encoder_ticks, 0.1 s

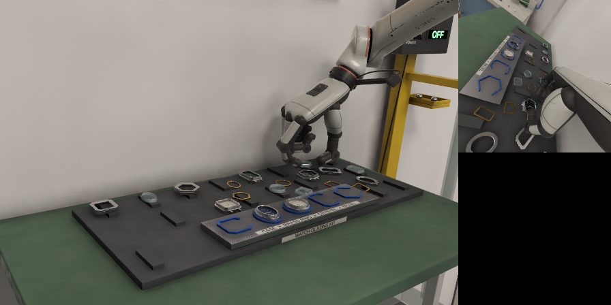R joints -16 46 75 23 72 -124, 651 307 39, -1 0 -100, -13 99 0, 23, tips 23 36 155, 24 97 157, 9 62 105, -14 57 93, -30 55 85. Torso joints 523. Base. Camera -233 758 370, 91 -28 -30, -28 -96 5
1870,2574,2900,2311,2869,633,23,23,36,155,24,97,157,9,62,105,-14,57,93,-30,55,85,523,0,0,2048

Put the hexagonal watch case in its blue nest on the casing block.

1869,2575,2902,2313,2865,633,23,23,36,155,23,97,157,9,62,105,-14,58,93,-30,55,84,522,0,0,2048
